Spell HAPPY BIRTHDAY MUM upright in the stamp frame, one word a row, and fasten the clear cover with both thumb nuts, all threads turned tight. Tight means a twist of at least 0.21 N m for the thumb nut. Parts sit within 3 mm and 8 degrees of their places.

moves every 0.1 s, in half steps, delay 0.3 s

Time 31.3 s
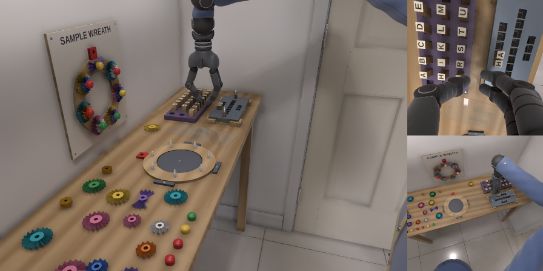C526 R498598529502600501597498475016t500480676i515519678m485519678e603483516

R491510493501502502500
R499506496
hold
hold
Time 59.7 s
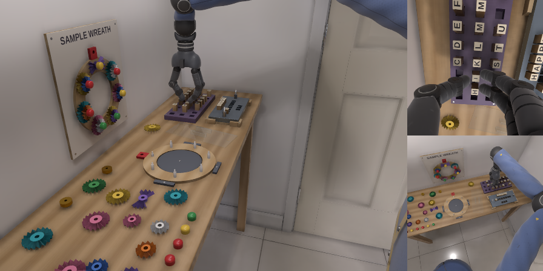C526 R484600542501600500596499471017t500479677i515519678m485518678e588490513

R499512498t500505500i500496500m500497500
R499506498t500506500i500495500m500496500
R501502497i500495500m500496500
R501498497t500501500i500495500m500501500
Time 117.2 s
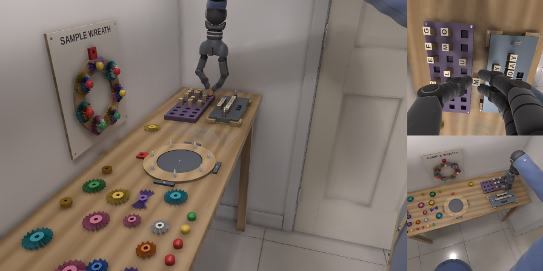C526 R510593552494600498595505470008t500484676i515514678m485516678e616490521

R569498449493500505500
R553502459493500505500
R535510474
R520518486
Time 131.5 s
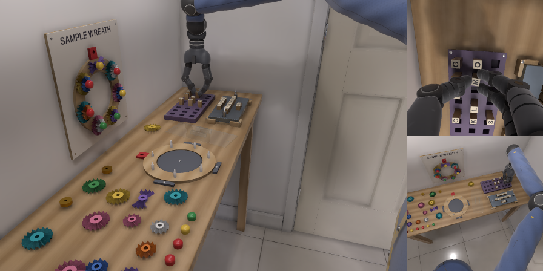C526 R493604573501600500596499471008t500483677i515513678m485515679e585497514

R537462473497500503500
R561480458496500506500e591486528
R577492448494500507500e616492532
R584496443494500507500m500493497e622502529
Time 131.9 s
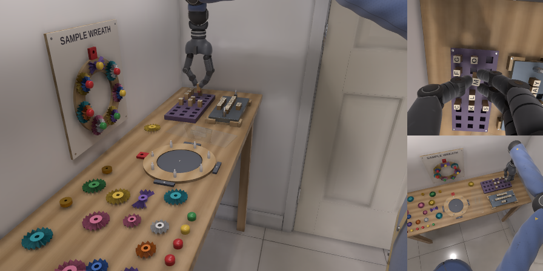C526 R496594572500600501596500471007t500484677i515512678m485515679e589491514

R584498443495500508500t500506498i500498499m500492497e623510527
R583498442493500509500
R583496442492500507500
R580498445491500505500m500493498
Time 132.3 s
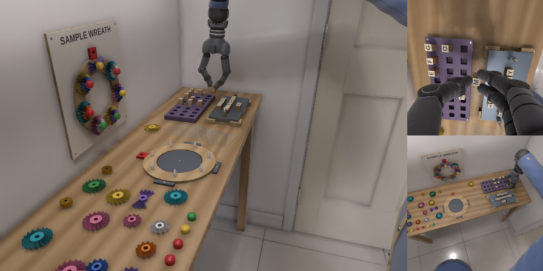C526 R513593561495600498596504471007t500484677i515512678m485515679e615488520

R566498454493500505500
R553502463495498504500e567522503
R535510474e541518502
R520520486496500501500e518514502
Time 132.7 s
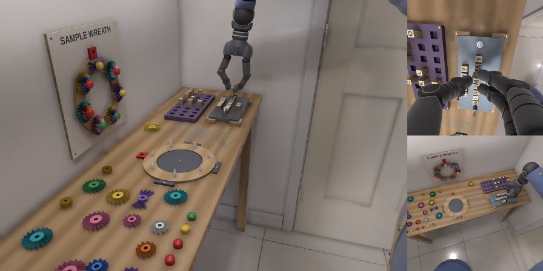C526 R530593549489599494595509470006t500484677i515512677m485515679e642492524

R508522493e505512502
R501516497e497512503
R499506498e495510504
hold
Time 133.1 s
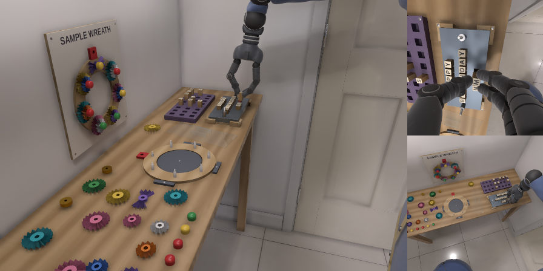C526 R537596545487599492595510470006t500484677i515512677m485515679e654495524

Rm500491497
hold
hold
hold
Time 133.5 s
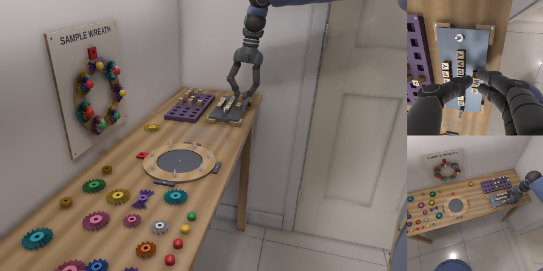C526 R537598545487599491595510470006t500484677i515512677m485515679e654497525

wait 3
R499500498500494500500
R499504498501484502500
R501506497500478504500
R501506497499484503500
R499506496
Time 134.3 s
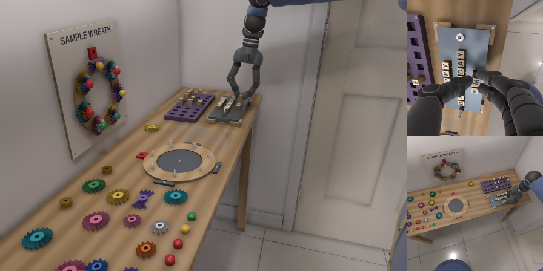C526 R537598545487599491596510472006t500484677i515512677m485515679e653497525

R498506494500498500500
R500504496
R504502499
R504500500
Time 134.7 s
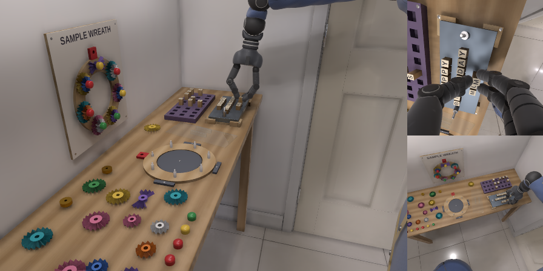C526 R537601545487598489598511483006t500484677i515512677m485515679e653498525

R499498498504500494500
R493500494510500486500
R490500489514500480500
R490498489513500478500t500505498i500500501m500493497
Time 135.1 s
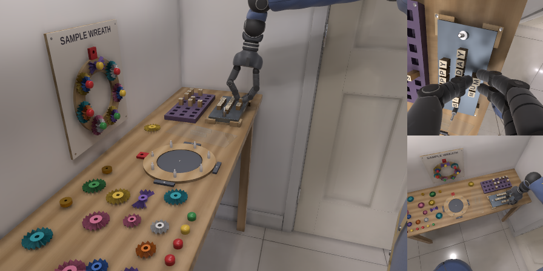C526 R537602545487598489598511484006t500484677i515512677m485515679e653498525

R493498494510500486500t500502499i500500501m500497499
R499498496504500494500t500499500i500501500m500501500
Rt500498500i500502499m500502500
Rt500497500i500504499m500503500
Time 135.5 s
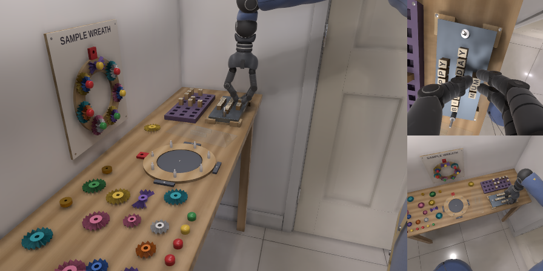C526 R535602544499600497599500484006t500484677i515511677m485515679e641493524

Rt500496500i500505500m500503500
hold
hold
Rt500496501
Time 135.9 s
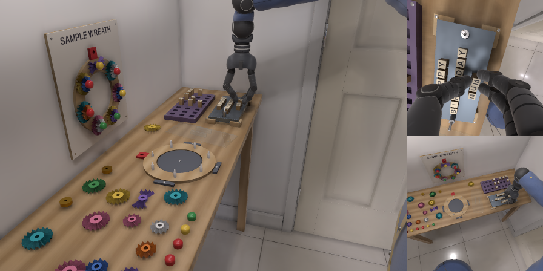C526 R536603544502600499599498484010t500483677i515513677m485518679e639492524

hold
Rt500496501
Rt500495501
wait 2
Rt500495501
hold
R499494498
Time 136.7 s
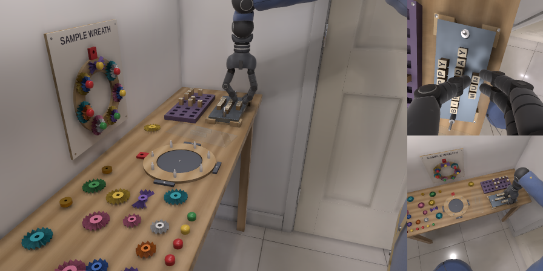C526 R535602544502600499599498484015t500480676i515517677m485520679e639492524

R499478498t500495502e497492497
R495462493500498500500t500491502i500505500m500505499e495482493
R485456478500488500500t500486500i500514500m500513499e486478492
R473462461500476500500t500485499i500519500m500518499
R457478441500462500500t500490499i500516501m500514500
R445492427501450502500
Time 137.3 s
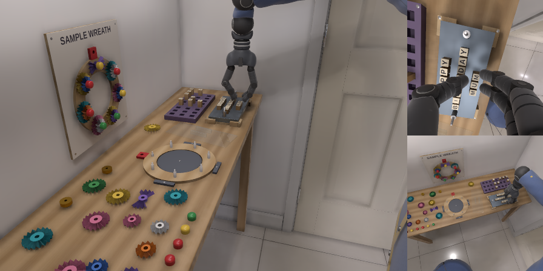C526 R535598544502600498599498485021t500475677i515518677m485521679e639490523

R438496419501444502500m500502500e443482489
R437496417501444502500e438480487
R438496419499446503500e439482486
R438496419499446503500
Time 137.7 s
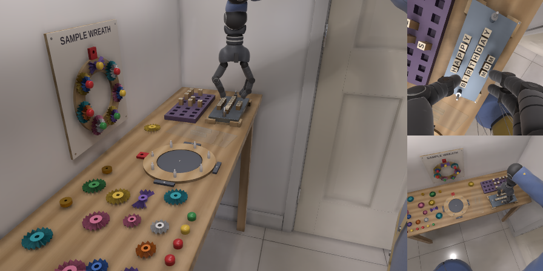C526 R526594532502600499599499512053t500461677i515536678m485537678e632485521

R438496419501446502500
R438498419499446503500
R441500422499448503500
R448504430501454502500e441490479
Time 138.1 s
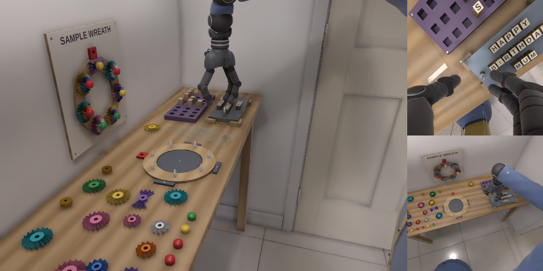C526 R512594514501600500585499553054t500461677i515537678m485537678e617479517

R462520448501466502500e452500486
R477536468499480503500
R493536486498490501500
R499522496
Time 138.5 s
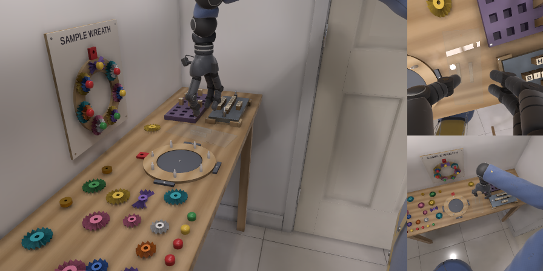C526 R499595497501600501558499582054t500461677i515537678m485537678e603476512

R500508496
R500500496
hold
hold
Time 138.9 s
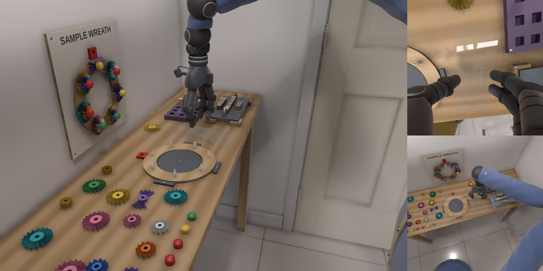C526 R496602493501600500549500587054t500461677i515537678m485537678e598479512

hold
hold
R502498499
hold
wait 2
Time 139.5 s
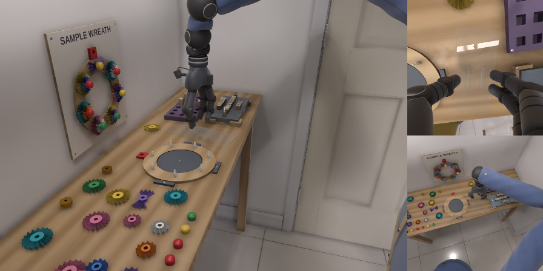C526 R496603493500600500549500587054t500461677i515537678m485537678e598479512

R501508497
R502520499
R502526499
R501524497
R501518497
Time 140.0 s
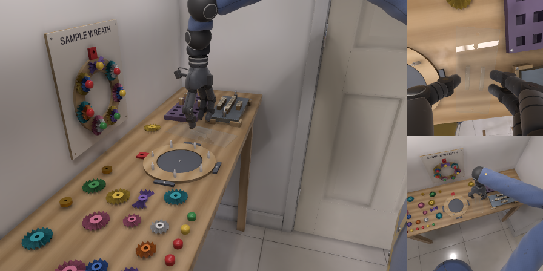C526 R496604493500600500549500587054t500461677i515537678m485537678e598480513

R501514497t500504500i500495500m500495500
R501508497t500512500i500488500m500487500
R499502498t500512500i500488500
R499498498t500504500i500488500m500488500
